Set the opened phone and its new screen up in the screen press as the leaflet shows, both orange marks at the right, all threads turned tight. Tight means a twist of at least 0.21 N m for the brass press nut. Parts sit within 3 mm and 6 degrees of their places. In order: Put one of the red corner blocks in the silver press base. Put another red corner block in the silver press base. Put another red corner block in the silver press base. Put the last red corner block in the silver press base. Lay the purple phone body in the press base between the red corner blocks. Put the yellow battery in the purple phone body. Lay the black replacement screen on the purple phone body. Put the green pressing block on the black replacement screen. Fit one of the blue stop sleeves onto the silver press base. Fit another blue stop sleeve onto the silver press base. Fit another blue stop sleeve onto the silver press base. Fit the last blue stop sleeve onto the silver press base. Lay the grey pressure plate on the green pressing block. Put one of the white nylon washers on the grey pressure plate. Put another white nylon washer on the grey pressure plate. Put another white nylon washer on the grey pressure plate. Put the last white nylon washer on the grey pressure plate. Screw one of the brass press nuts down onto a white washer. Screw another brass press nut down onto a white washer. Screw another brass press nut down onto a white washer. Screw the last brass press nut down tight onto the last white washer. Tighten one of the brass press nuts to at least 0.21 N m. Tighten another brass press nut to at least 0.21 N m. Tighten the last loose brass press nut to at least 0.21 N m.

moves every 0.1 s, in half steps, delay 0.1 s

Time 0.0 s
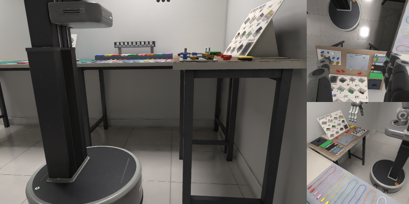C515 R512431563500600500504500600152t500408676i530590678m500590678r470590678e434333509

hold
B502500504
B507500514
B514500527
B521501540
R502500502 B526501551
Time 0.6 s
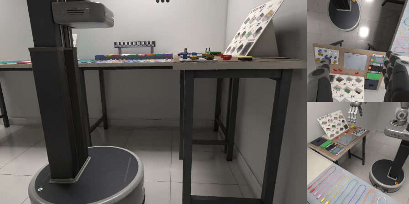C515 R512431569500600500499500600152t500408676i530590678m500590678r470590678e437333510

B531502559
R498500501 B535502566
B537502570
B538503573
B537503574
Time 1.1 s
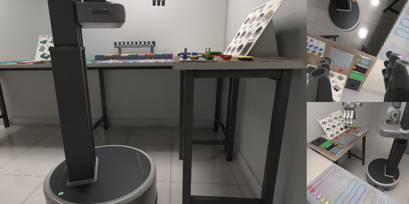C515 R511431596500600500474500597152t500408676i530590678m500590678r470590678e452333520

R499500502 B536503569
R500500500 B533502562
B529502554
B524501546
B518501535
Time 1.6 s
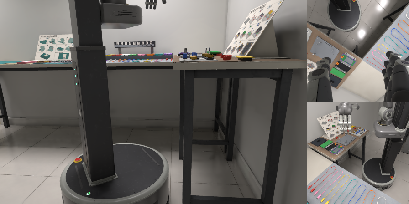C515 R503431621500600500451500587152t500408676i530590678m500590678r470590678e465333533

R501500498 B512501522
B505501510
R503498497
R500498497
hold
